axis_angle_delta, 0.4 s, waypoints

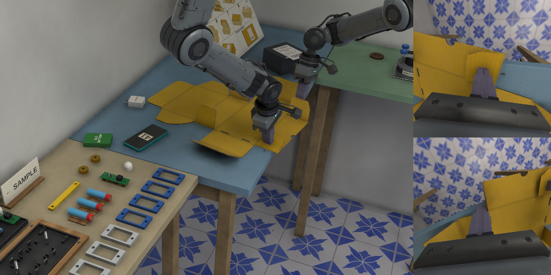R 222 -231 55, -9 23 -97, -35 90 25, 0. L 143 -31 19, 10 -26 -96, -35 90 -27, 0. Base. Camera -846 955 913, 67 -51 -54, -58 -81 4

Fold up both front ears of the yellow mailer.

right position: -1.5 3.8 -1.8; rotation: 0.93 0.37 -0.06 1.5; gripper: 0.1
left position: 0.0 0.1 -0.7; rotation: 0.95 -0.31 0.09 0.1; gripper: 0.5
base: 0.0 0.0 0.0
